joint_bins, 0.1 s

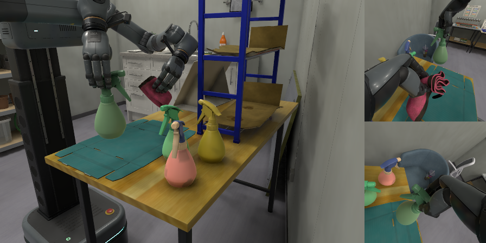R joints 66 52 -70 116 54 -101 119, 551 -106 279, -11 11 -99, 72 -68 -15, 10, tips 17 30 123, 25 58 124, 6 56 125, -13 55 121. L joints 20 51 -22 104 97 -68 -2, 508 142 220, -43 -47 -77, -74 67 0, 6, tips 11 -27 123, 24 -47 124, 6 -51 126, -12 -45 119. Torso joints 728. Base. Camera 1148 -534 413, -58 75 -34, 79 61 -1

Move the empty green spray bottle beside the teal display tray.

138 113 113 119 140 119 167 0 128 128 128 128 128 128 128 128 128 128 128 128 128 128 128 128 128 128 128 0 128 128 128 128 128 128 128 128 128 128 128 128 128 128 128 128
